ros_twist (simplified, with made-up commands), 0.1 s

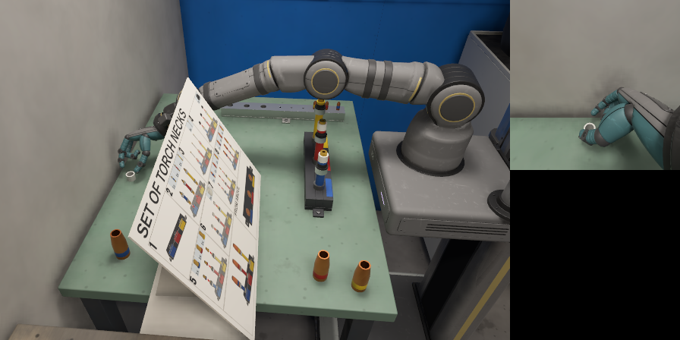R 767 56 38, 24 66 -71, 94 -34 0, 19, tips 13 17 104, 13 61 105, 5 37 63. Base. Camera 403 746 627, 7 -76 -64, -100 -9 0

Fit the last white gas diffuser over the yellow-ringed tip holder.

twist: {linear: {x: 0.002, y: 0.004, z: -0.078}, angular: {x: 0.00, y: 0.00, z: 0.00}}
gripper: {position: 0.019}
thumb: {thumb_x: 0.000, thumb_y: 0.000, thumb_z: 0.000}
index: {index_x: 0.000, index_y: 0.000, index_z: 0.000}
middle: {middle_x: 0.000, middle_y: 0.000, middle_z: 0.000}
cmd_vel: {linear: {x: 0.000, y: 0.000}, angular: {z: 0.00}}
